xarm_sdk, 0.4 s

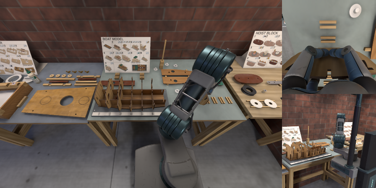R 514 -253 55, 0 0 -100, 71 -71 0, 8, tips 0 -13 157, 14 0 156, 0 14 157, -14 0 157. Base. Head 0 52. Camera 16 163 665, 62 0 -78, 0 -100 0
arm.set_servo_cartesian([513.6, -252.9, 54.9, 179.9, -0.1, 45.1])
arm.set_gripper_position(42)
arm.move_thumb(0.0, -13.2, 156.7)
arm.move_index(13.6, 0.0, 156.5)
arm.move_middle(0.0, 13.8, 156.6)
arm.move_ring(-13.9, 0.0, 156.6)
base.move(0.0, 0.0, 0.0)
head.move(0.0, 51.5)

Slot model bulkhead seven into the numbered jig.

arm.set_servo_cartesian([518.6, -165.5, 80.7, 180.6, -0.1, 44.6])
arm.set_gripper_position(0)
arm.move_thumb(0.0, -0.4, 149.8)
arm.move_index(-5.6, 0.0, 145.4)
arm.move_middle(0.0, -5.2, 145.3)
arm.move_ring(5.5, 0.0, 144.8)
